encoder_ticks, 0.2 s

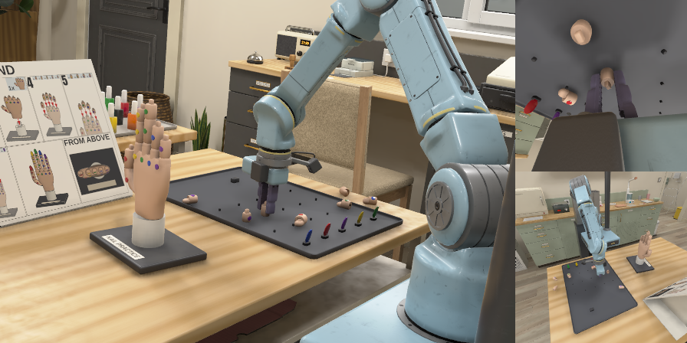R joints 34 43 22 107 -37 40 -81, 533 -156 25, 0 0 -100, 97 -24 0, 17. Torso joints 502. Base. Camera -269 901 466, 60 -75 -27, -76 -64 10
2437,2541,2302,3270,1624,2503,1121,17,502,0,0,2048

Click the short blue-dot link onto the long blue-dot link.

2440,2533,2306,3270,1626,2512,1115,0,502,0,0,2048
